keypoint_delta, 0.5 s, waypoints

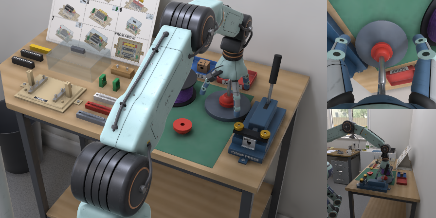R 197 979 1268, 0 100 1, -20 -1 98, 142, tips 0 -82 146, 71 41 146, -71 41 146. Base. Camera 1024, 0 63 78, 100 0 0

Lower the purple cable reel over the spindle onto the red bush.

R493415502500500501499500501t500500500i500500500m500500500 B500500500
